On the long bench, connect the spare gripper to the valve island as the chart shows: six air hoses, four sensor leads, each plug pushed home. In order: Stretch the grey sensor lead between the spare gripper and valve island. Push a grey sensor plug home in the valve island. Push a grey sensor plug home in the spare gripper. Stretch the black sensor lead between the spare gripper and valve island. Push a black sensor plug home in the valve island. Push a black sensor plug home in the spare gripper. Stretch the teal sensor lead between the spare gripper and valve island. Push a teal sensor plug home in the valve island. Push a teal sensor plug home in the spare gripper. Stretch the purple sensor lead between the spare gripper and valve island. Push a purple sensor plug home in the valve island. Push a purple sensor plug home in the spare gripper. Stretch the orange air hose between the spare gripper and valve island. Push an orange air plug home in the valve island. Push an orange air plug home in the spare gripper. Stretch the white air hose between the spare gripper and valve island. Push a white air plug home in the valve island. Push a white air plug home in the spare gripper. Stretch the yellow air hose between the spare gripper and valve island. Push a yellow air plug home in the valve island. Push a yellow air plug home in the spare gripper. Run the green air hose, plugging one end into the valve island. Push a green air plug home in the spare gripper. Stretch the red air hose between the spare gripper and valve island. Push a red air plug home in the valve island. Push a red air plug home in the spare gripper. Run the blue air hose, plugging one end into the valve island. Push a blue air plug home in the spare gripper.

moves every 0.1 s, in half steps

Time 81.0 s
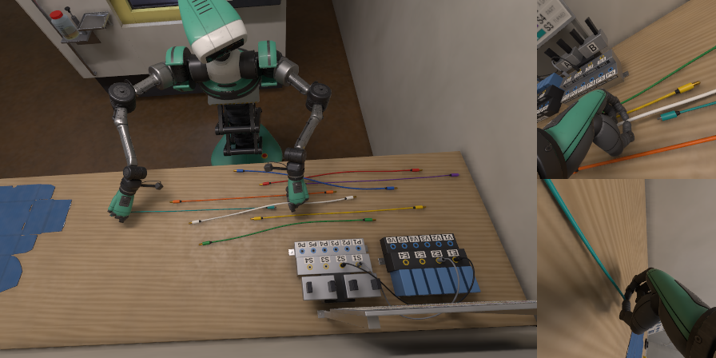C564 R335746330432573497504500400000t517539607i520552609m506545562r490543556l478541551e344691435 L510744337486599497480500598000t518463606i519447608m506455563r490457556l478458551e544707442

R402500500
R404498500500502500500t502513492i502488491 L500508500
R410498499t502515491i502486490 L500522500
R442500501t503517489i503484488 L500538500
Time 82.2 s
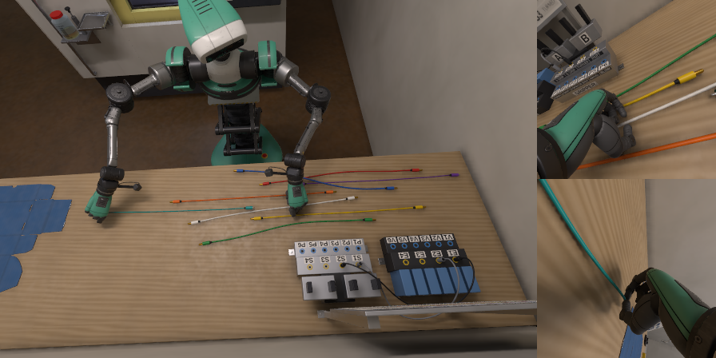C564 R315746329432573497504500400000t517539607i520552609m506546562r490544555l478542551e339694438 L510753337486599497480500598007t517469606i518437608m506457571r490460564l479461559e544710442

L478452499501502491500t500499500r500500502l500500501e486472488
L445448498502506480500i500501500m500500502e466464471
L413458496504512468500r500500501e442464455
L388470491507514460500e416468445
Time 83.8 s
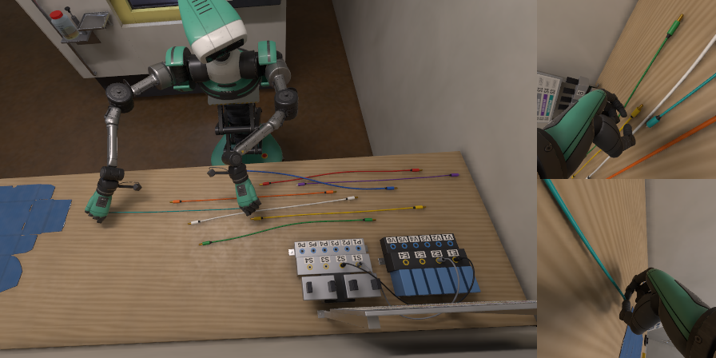C564 R315745330432573497503500400000t517539607i520552609m506546563r490544556l478542551e338694438 L473738335534594502497500600006t517468606i518438608m507457574r490460566l479461560e510697425

hold
hold
L484506503500502485500
L467514503500502470500
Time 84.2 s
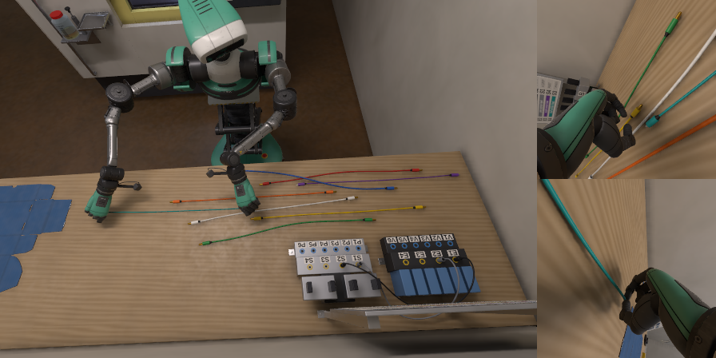C564 R315745330432573497503500400000t517539607i520552609m506546563r490544556l478542551e338694438 L471739335540592501497500600006t517468606i518438608m507457574r490460566l479461560e509697425

L454520504501502462500
L457520505501502462500
L458520505501502462500
L461518506500502463500
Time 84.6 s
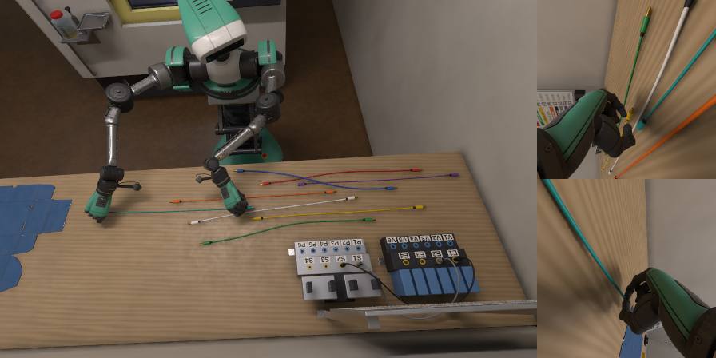C564 R315746330432573497503500400000t517539607i520552609m506546563r490544556l478542551e338694438 L464743336563578502498499600006t517468606i518438608m507457574r490460566l479461560e492699424

L474510505501502476500
hold
hold
hold
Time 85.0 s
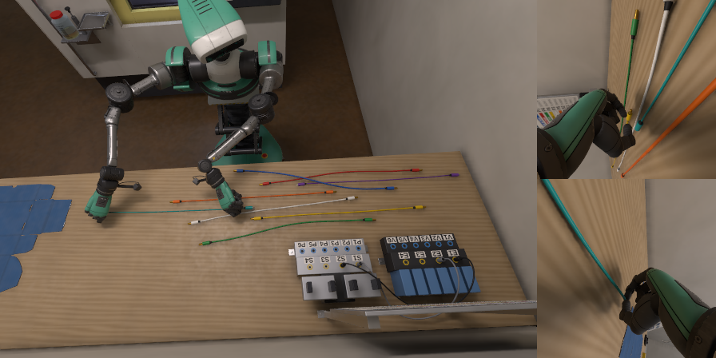C564 R315745330432573497504500400000t517539607i520552609m506546563r490544556l478542551e338694438 L462744336568573501499499600006t517468606i518438608m507457574r490460566l479461560e485701424

hold
L500520500
L500540500e501532497
L502546499e502542499
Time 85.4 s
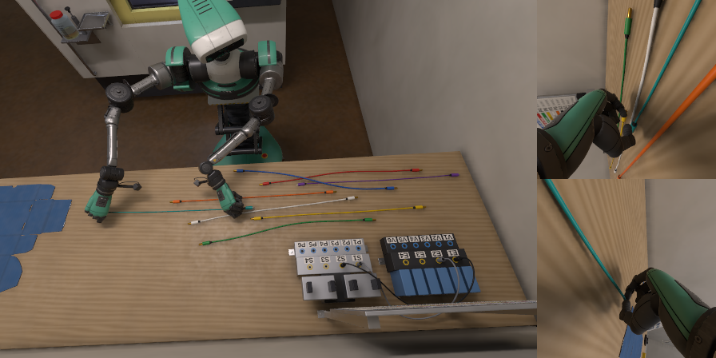C564 R315746330432573497503500400000t517539607i520552609m506546563r490544556l478542551e338694438 L461749336568573501499499600006t517468606i518438608m507457574r490460566l479461560e485704424

L502536499t500498500i500503500e502536499
L502522499t500496500i500505500
L501512502i500505500
L501510502500500500500t500497500i500505500
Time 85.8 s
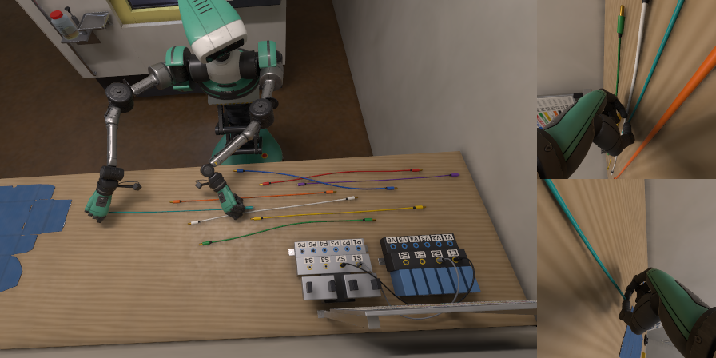C564 R315745330432573497503499400000t517539607i520552609m506546563r490544556l478542551e338694438 L462752336568573500499500600001t517464606i518440609m507457574r490460566l479461560e485708424

L501510502i500500499
Lt500498500i500500499
hold
Lt500498500
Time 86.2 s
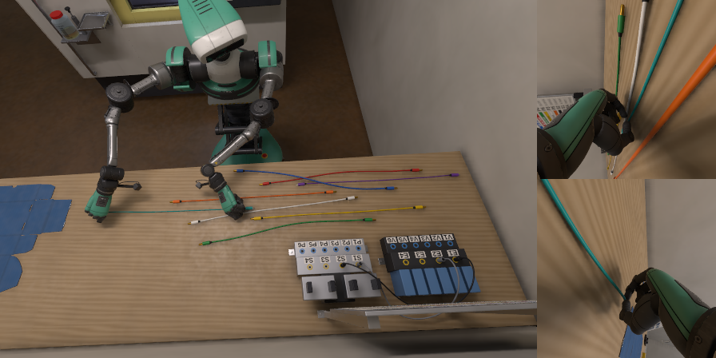C564 R315745330432573497504500400000t517539607i520552609m506546563r490544556l478542551e338694438 L462752336568573500499501600000t517462607i518439607m507457574r490460566l479461560e486708424

Lt500498500i500500501
hold
Lt500497500
hold
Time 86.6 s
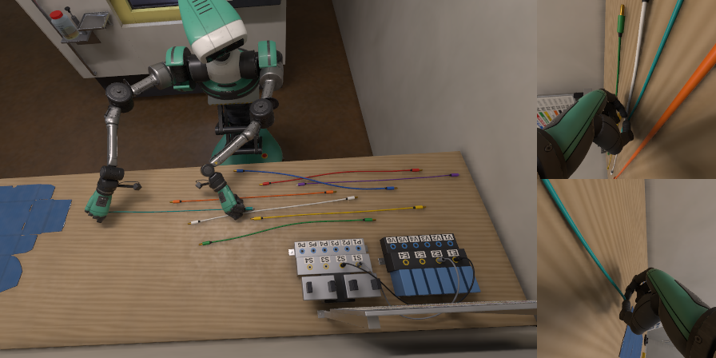C564 R315745330432573497504499400000t517539607i520552609m506546563r490544556l478542551e338694438 L462752336568573500499501600000t517460607i518439608m507457574r490460566l479461560e486708424

Lt500497500
R500496500 L501504502t500497500
R501468506 L499472507t500497500
R501434513 L499432513t500497500
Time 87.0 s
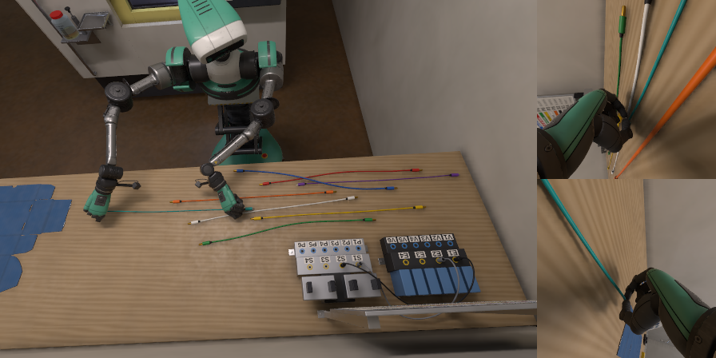C564 R315742330432573497504500400000t517539607i520552609m506546563r490544556l478542551e338693439 L461749337568573501499500600000t517456607i518439608m506457574r490460566l479461560e486708424

R503414518499504498500e492460517 L497402519499496503500t500496500
R507416521498508496500 L493402520497492503500t501497497i501506497l500500499
R514428518497516493500 L484414518497484508500t502490492i502513493m500500497r500500497l500500497
R522444515495524487500 L478432514496476510500t503484487i504519488
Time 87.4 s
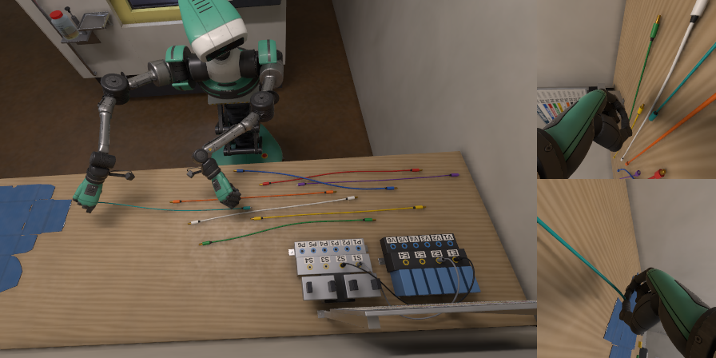C564 R317726335435576501496498400000t517539607i520552609m506546563r490544556l478542551e337686442 L459730340565576504491502600000t518453605i519443607m507457572r490460564l479461558e486699425

R524456511494528485500t502513493i502488492 L473446509493470514500t502486490i503515491m500500497r500500497l501499497
R524464511493530483500t502512493i502489492 L473456507491468515500t502491494i502510495m500500497r500500497l501499497
R528468514493532483500 L473464509491470515500t501497497i501505498m500500497r500500497
R530464515492538482500 L482476510493480509500t500502500i500499500m500500497r500500497l500500498
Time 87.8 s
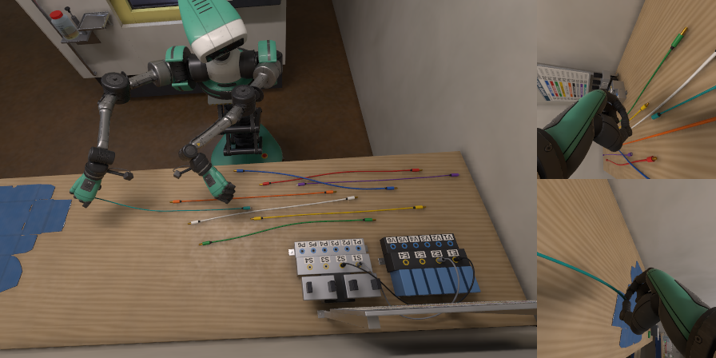C564 R323719337445583510474494404000t517539607i519552609m506546563r490544556l478542551e340683440 L454722342554583513470505595000t518454605i519444607m507457568r490460561l479460555e468694430

R532468515492536482500 Lt500503500m500500497r500500497l500500498
R521480508495522489500 L502498499i500499500m500500497r500499498
R510492502498508496500i503488492 Lt500499500i500501500m500499499
Ri503489493 Lt501491494i501509495m500500501r499499501l500500501
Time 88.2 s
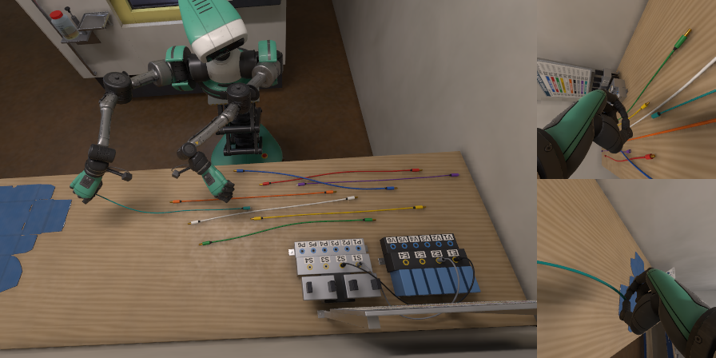C564 R327715339453587514460493408000t517539607i519552609m506546563r490544556l478542551e343681438 L454722343554583513468505595000t518455605i519443607m507456566r490459558l479460553e463694433

Lt499504501i499498501m500500504r499500503l500500503
Lt499503502i500502502m500500508r500501508l500501506
hold
hold
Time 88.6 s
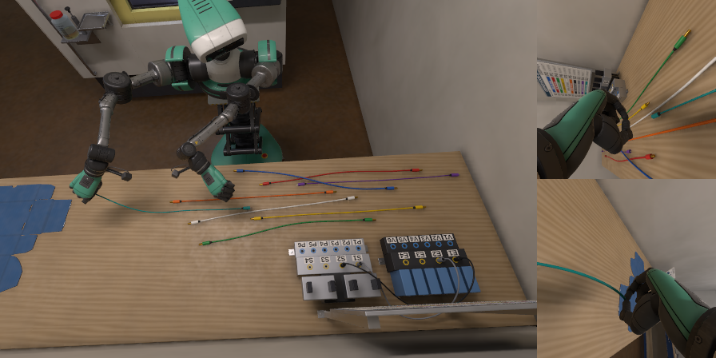C564 R326715339453587514460494408000t517539607i519552609m506546563r490544556l478542551e344681438 L453722343554583513469506595000t517458606i519444609m507456573r490460566l479461559e462694433

R502500499 Lt500500499i500501499r500500501
Lt502491494i502509494m500500499r500500498l500500499
Lt503483488i504515488m500500497r500500497l501500497
Lt504481486i504517486r500500497
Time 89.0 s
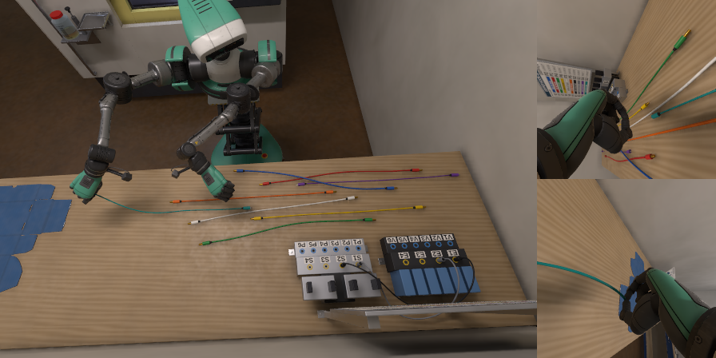C564 R326716339453587514460494408000t517539607i519552609m506546563r490544556l478542551e344681438 L453722343554583513469506595000t517456605i519446607m507456572r490460564l479461557e463694433

Lt503486491i503513491m500500497r500500497l501499497
R501498502 Lt502491494i502508494m500500497r500500497e517500493
R503498503 L503500501t501496497i501504497m500500497r500500497l500500498 B501499500
R506500504 L508500503t500501500i500499500m500500497r500500497l500500498 B501498500
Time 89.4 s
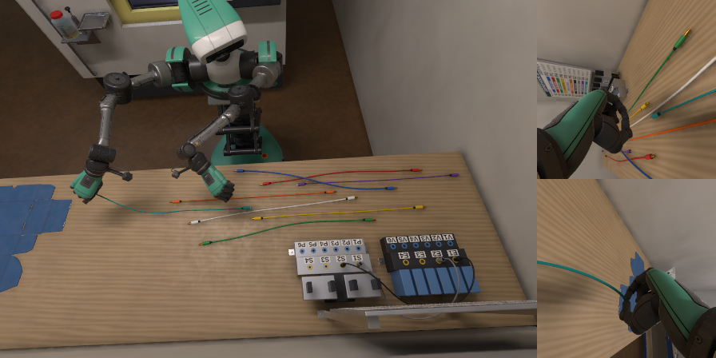C564 R327715339453587514461493408000t517539607i519552609m506546563r490544556l478542551e343681438 L454722343554583513469506595000t518456604i520446607m507456568r490460561l479460554e465694431

R506498504 L507498506t500502501i499498501m500500497r500500497l500500498 B502496500
R508500508 L509498507m500500497r500499498l500499498 B503495500
R510498509e498490505 L510498509t501500500i500500499m500500499r499498500l500499500e540502487 B503495500
R512500508 L512500508t502491494i502508494m500500501l500500501 B504494500
